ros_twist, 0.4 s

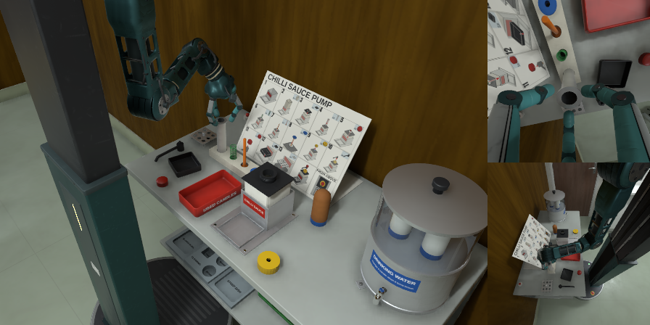R 372 60 163, 0 0 -100, -70 72 0, 48, tips 0 -34 152, 26 15 151, -28 16 152. Base. Camera -382 -836 907, 54 56 -62, 72 -69 1

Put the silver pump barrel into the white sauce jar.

twist: {linear: {x: -0.001, y: 0.000, z: -0.032}, angular: {x: 0.00, y: 0.00, z: 0.00}}
gripper: {position: 0.055}
thumb: {thumb_x: 0.000, thumb_y: 0.000, thumb_z: 0.000}
index: {index_x: 0.000, index_y: 0.000, index_z: 0.000}
middle: {middle_x: 0.000, middle_y: 0.000, middle_z: 0.000}
cmd_vel: {linear: {x: 0.000, y: 0.000}, angular: {z: 0.000}}
